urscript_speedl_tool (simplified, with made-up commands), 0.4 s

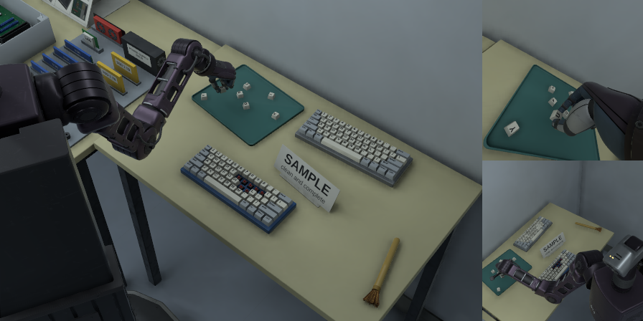R -80 1193 1273, -1 100 1, 90 1 43, 4, tips 13 27 104, 13 51 106, 5 37 54, -9 34 49, -18 34 45. Base. Camera 1260, -2 76 65, 100 2 0

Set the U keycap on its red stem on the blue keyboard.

speedl(in_tool([-0.281, -0.057, -0.007, 0.01, 0.00, 1.08]), a=5)
rq_move(255)
set_thumb([0.000, 0.000, 0.000])
set_index([0.000, 0.000, 0.000])
set_middle([0.000, 0.000, 0.000])
set_ring([0.001, 0.002, -0.001])
set_little([-0.001, 0.002, -0.003])
set_base([0.000, 0.000, 0.000])
